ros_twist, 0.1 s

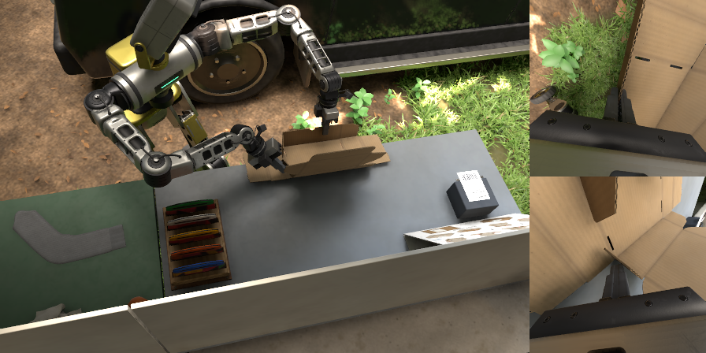R 540 112 846, 60 36 -71, 42 62 67, 0. L 530 356 824, 23 -16 -96, 80 -54 28, 3. Base. Camera 993 -538 2146, -32 39 -87, 72 70 5

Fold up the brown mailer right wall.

right_twist: {linear: {x: 0.093, y: 0.112, z: -0.010}, angular: {x: 0.00, y: 0.00, z: 0.00}}
right_gripper: {position: 0.000}
left_twist: {linear: {x: 0.000, y: 0.000, z: 0.000}, angular: {x: 0.00, y: 0.00, z: 0.00}}
left_gripper: {position: 0.000}
cmd_vel: {linear: {x: 0.000, y: 0.000}, angular: {z: 0.00}}
